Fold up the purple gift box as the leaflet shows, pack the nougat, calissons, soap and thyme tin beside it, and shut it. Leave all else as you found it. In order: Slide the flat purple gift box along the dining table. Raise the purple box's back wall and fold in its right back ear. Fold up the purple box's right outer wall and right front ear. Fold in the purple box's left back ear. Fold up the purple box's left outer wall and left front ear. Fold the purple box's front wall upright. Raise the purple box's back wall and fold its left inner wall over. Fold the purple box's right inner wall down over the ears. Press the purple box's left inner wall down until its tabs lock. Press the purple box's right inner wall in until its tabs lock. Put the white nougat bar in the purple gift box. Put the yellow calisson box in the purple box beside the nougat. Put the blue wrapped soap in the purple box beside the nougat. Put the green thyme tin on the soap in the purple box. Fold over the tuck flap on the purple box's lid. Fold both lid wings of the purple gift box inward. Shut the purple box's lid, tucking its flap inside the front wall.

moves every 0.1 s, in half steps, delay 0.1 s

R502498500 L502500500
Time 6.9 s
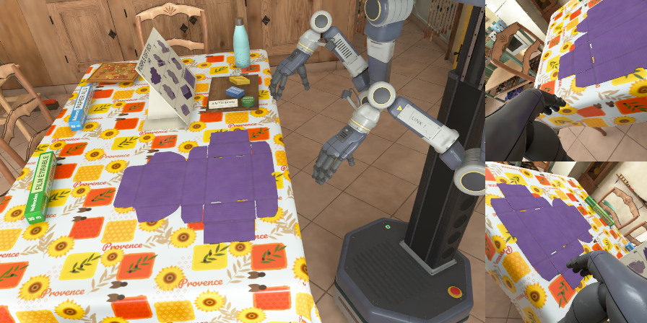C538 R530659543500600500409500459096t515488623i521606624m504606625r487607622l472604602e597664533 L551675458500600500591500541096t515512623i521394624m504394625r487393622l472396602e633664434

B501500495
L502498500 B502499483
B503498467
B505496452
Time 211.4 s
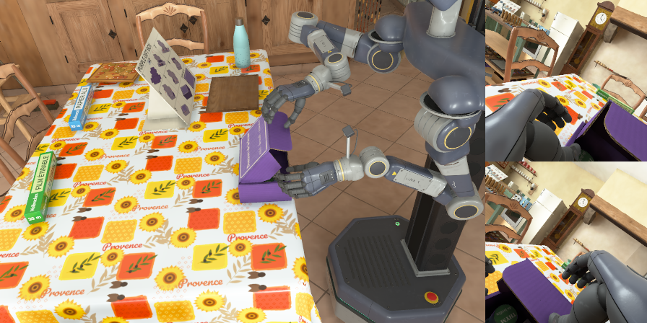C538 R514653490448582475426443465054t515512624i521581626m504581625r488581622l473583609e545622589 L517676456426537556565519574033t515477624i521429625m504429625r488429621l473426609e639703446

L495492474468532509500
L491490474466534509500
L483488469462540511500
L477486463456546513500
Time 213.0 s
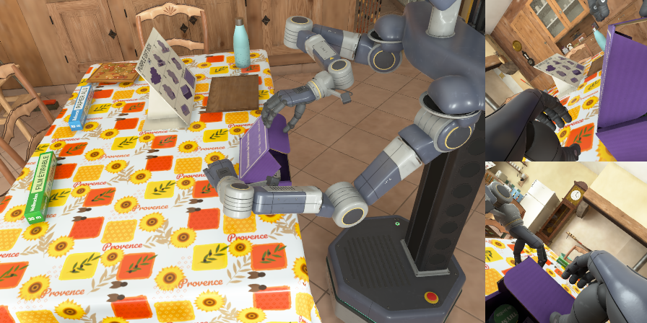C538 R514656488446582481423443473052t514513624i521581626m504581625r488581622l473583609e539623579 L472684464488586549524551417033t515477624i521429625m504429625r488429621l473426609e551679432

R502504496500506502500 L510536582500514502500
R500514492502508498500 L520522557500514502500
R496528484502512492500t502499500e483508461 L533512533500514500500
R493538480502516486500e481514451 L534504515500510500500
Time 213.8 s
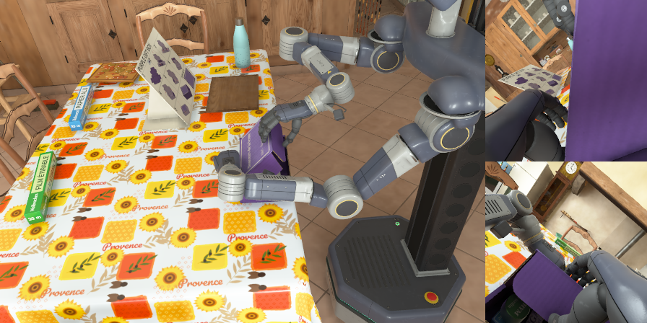C538 R510667483457590493411457487056t515511624i521582626m504581625r488581622l473583609e534628565 L478691482494587549510550414033t515477624i521429625m504429625r488429621l473426609e553682438

R492534488500510492500t501504500m500499500r500495500l500495500
R508536492500506502500t501507500e495518480 Lt499500500
R514536494500502506500e496514486
R516538496500502504500r500499500e496516486
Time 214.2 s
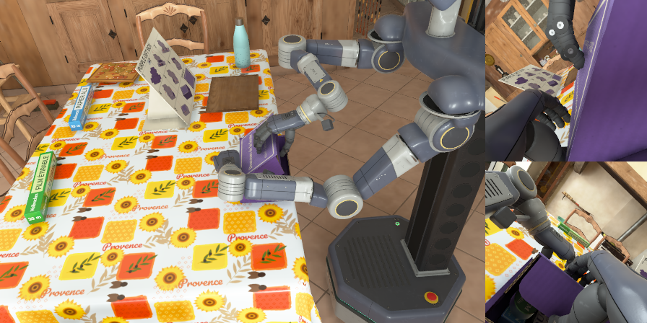C538 R508674481462592497408462492057t515510625i521582626m504581625r487577622l473579609e532632560 L479691482494587549510550414033t515477624i521429625m504429625r488429621l473426609e553682438

R516536498500500498500m500498500
R512526500 Lt501500500
R508516500
R504506500500500498500
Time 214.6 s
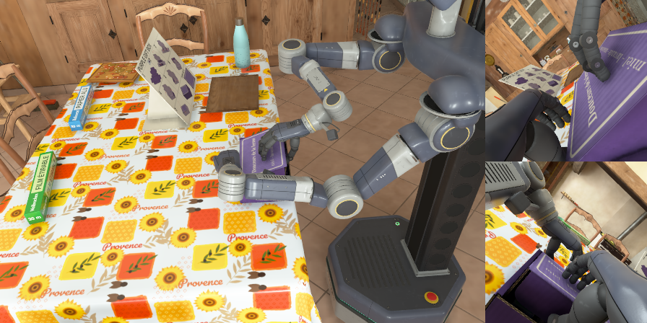C538 R511680481462592497408461492056t516511625i521581626m504582625r487577622l473578609e532634559 L479691481494587549510550414033t515477624i521429625m504429625r488429621l473426609e553682438

R502504500
Rt499506500
R506502506500498490500t499503500i500499500m500498500 Lt500508500i500492500m500492500r500492501l500493500
R512498516501498474500t500501500i500499500m500499500 Lt500516500i500484500m500484500r500486501l500484500
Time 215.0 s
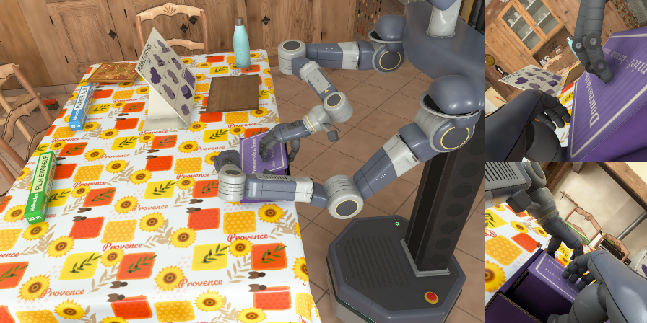C538 R511680481462593497408462492057t516510625i521582626m504583626r487577622l473578609e532635559 L479691481494587549510550414033t515477624i521429625m504429625r488428621l473426609e553682438

R517494525503500464500t500499500i500501500m500501500r500501500l500502500 Lt500518500i500483500m500483500r500483500l500483499
R517494521503500460500t500498500i500502500m500501500r500503500l500503500e505496528 Lt500512500m500489500
R514498510503498458500t500499500l500503500e503496520 L492490484l500497499
R510506502503498456500t500499500i500501500m500499500 L472474443
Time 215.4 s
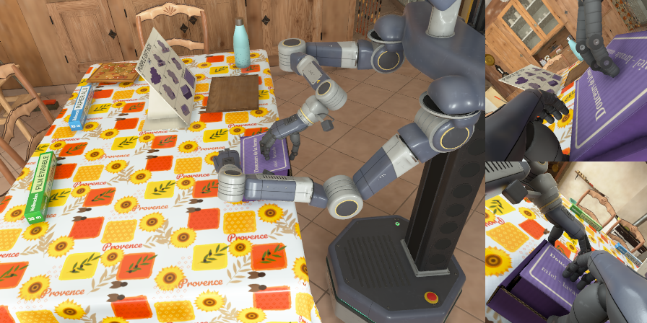C538 R515680484488599499401488492063t516508625i521585626m504588626r487579622l473581609e533634565 L478691481494587549510550414070t515496625i521411625m504411625r488410622l473408608e552682437

R506512500503500462500 L467460411502498500500
R504516500503500474500m499497500 L479452399504492500500
R504514500502500484500 L503446396506482502500
Rm500497500 L527440395510470504500
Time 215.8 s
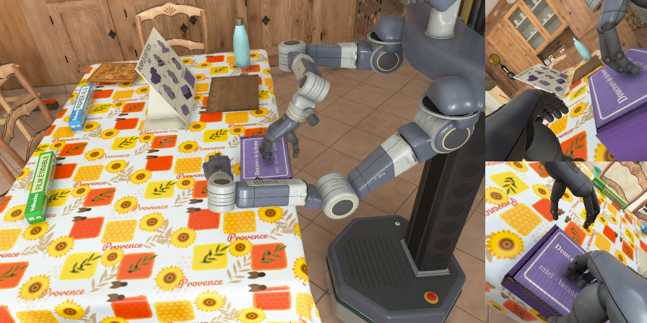C538 R517682484512599501401512491064t515507625i521585626m504587625r487580622l473582609e533637564 L472682462492586551514552416071t515497624i521411625m504410626r488410621l473408608e548674428

R506492500m500497500 L549438395514460504500
R504470502 L567432394514456504500
R499450518498496508500m500501500r500504500l500504500 L565442414512464504500
R498444552495488524500r500506500l500507500e518472565 L535470459
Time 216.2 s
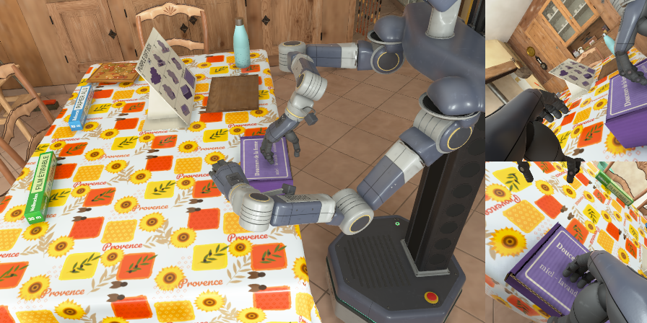C538 R517678485513599501401513491063t515507625i521585626m504584625r487581622l473582609e534635566 L483667438472580553536560429071t515497625i521411625m504410626r488410621l473408608e559685423

R500446578493482534500e533478597
R503452590493482538500e549490613 Le500496498
R509460592493482532500e565504616 L502502506500500500500
R517462593495482522500e579514616
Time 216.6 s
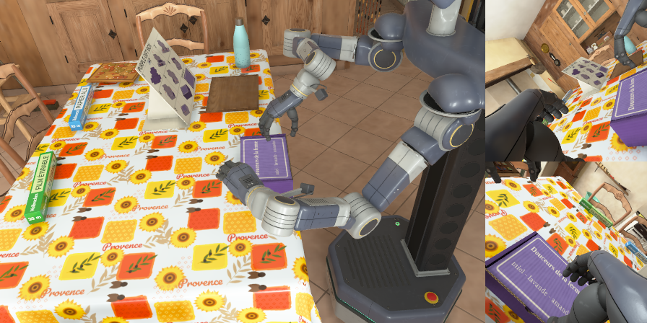C538 R516668499491600497402491480063t515507625i521585626m504586625r487586622l473589609e540631583 L485666436470579554538562431071t515497625i521411625m504410626r488410621l473408608e559684422

R525462593498484514500e597518613 L502496500500500500500e498500498
R539468597498484508500e617526605
R553472602498486506500i500501500
R565476604498486506500
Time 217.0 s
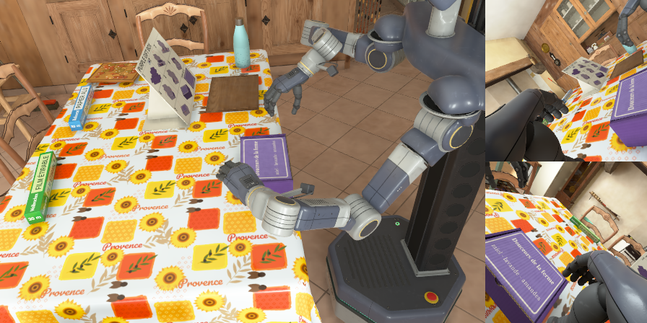C538 R523659522479597492409477466063t515507625i521585626m504586625r487586622l473589609e570638614 L485666435470579554538562431071t515497625i521411625m504410626r488410621l473408608e559685422

R558482584498488506500
R531490541 L502500500
R506498508500498500500
R498502498
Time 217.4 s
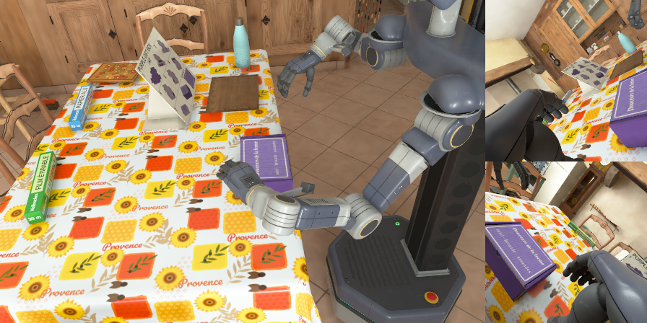C538 R532656536475596489412473460064t515507625i521586626m504586625r487586622l473589609e590647620 L486665436470579554538562431071t515497625i521411625m504410626r488410621l473408608e559685422

hold
hold
hold
R504498502 L504496498
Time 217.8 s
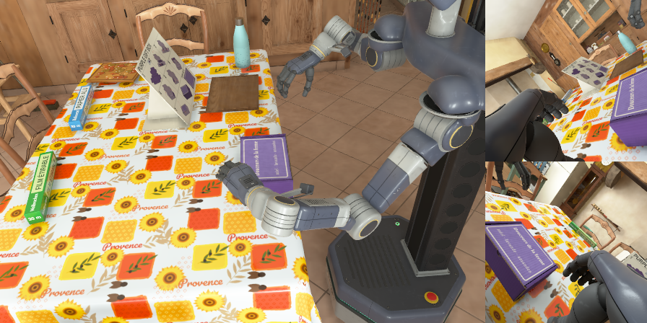C538 R532656536476596489412473460064t515507625i521586626m504586625r487586622l473589609e590647620 L485666436470579554538562431071t515497625i521411625m504410626r488410621l473408608e559685422

hold
hold
R502500500
hold
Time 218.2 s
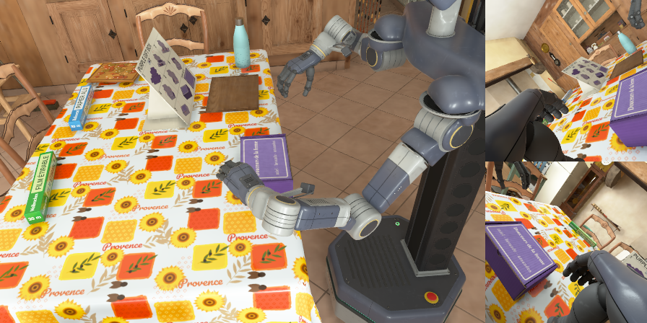C538 R532656536476596489412474460064t515507625i521586626m504586625r487586622l473589609e590647620 L485665435470579554538562431071t515497625i521411625m504410626r488410621l473408608e559685422

hold
hold
hold
hold
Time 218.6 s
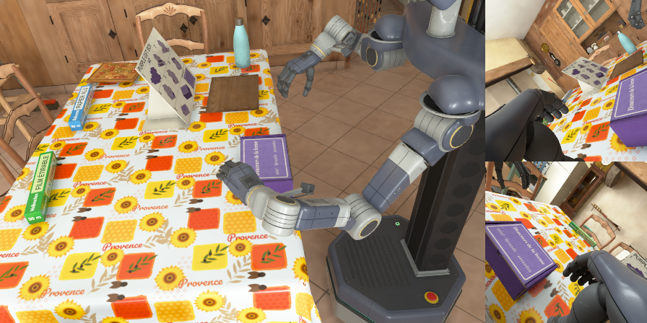C538 R532656536476596489412474460064t515507625i521586626m504586625r487586622l473589609e590647620 L485665435470579554538562431071t515497625i521411625m504410626r488410621l473408608e559685422

hold
hold
hold
hold
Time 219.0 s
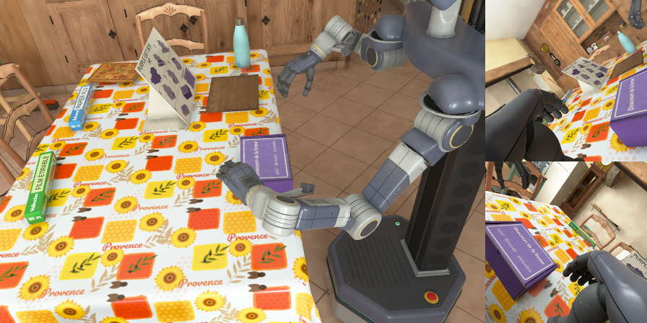C538 R532656536476596489412474460064t515507625i521586626m504586625r487586622l473589609e590647620 L485665435470579554538562431071t515497625i521411625m504410626r488410621l473408608e559685422

done
